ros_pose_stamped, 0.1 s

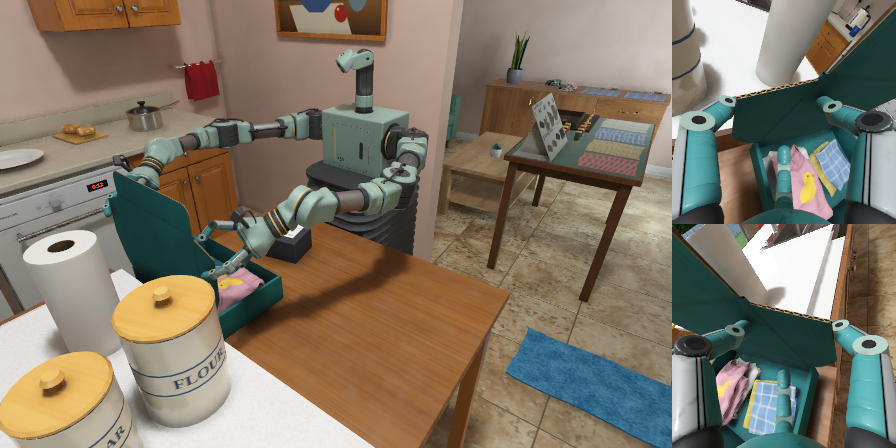R 839 -172 228, 77 50 -40, 3 -66 -75, 80, tips 0 -48 147, 42 24 147, -41 24 146. L 835 189 229, 77 -49 -40, -3 -66 75, 80, tips 0 48 147, 42 -24 147, -41 -24 146. Base. Camera 1183 840 710, -66 -56 -50, -64 77 -1
right_pose: {position: {x: 0.8394, y: -0.1721, z: 0.2281}, orientation: {x: -0.822, y: 0.161, z: -0.391, w: 0.381}}
right_gripper: {position: 0.0798}
right_thumb: {thumb_x: 0.0000, thumb_y: -0.0478, thumb_z: 0.1465}
right_index: {index_x: 0.0418, index_y: 0.0241, index_z: 0.1466}
right_middle: {middle_x: -0.0414, middle_y: 0.0238, middle_z: 0.1463}
left_pose: {position: {x: 0.8355, y: 0.1894, z: 0.2286}, orientation: {x: 0.821, y: 0.166, z: 0.394, w: 0.377}}
left_gripper: {position: 0.0799}
left_thumb: {thumb_x: 0.0000, thumb_y: 0.0476, thumb_z: 0.1466}
left_index: {index_x: 0.0423, index_y: -0.0240, index_z: 0.1467}
left_middle: {middle_x: -0.0413, middle_y: -0.0237, middle_z: 0.1464}
base: {forward: 0.0000, left: 0.0000, turn_left: 0.000}

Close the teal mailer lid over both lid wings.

right_pose: {position: {x: 0.8272, y: -0.1708, z: 0.2330}, orientation: {x: -0.821, y: 0.216, z: -0.353, w: 0.393}}
right_gripper: {position: 0.0801}
right_thumb: {thumb_x: 0.0000, thumb_y: -0.0485, thumb_z: 0.1464}
right_index: {index_x: 0.0418, index_y: 0.0244, index_z: 0.1466}
right_middle: {middle_x: -0.0417, middle_y: 0.0239, middle_z: 0.1463}
left_pose: {position: {x: 0.8230, y: 0.1875, z: 0.2325}, orientation: {x: 0.819, y: 0.219, z: 0.360, w: 0.390}}
left_gripper: {position: 0.0796}
left_thumb: {thumb_x: 0.0000, thumb_y: 0.0475, thumb_z: 0.1465}
left_index: {index_x: 0.0420, index_y: -0.0238, index_z: 0.1468}
left_middle: {middle_x: -0.0418, middle_y: -0.0242, middle_z: 0.1462}
base: {forward: 0.0000, left: 0.0000, turn_left: 0.001}
